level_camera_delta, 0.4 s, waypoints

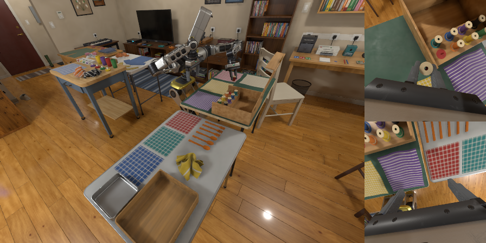R 48 445 1044, 0 100 0, -58 0 -81, 110. L 408 574 1244, 13 87 -48, -96 0 -27, 27. Base. Camera 728, -4 63 77, 100 7 0

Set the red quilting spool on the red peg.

R500500500 L469501439500444500490
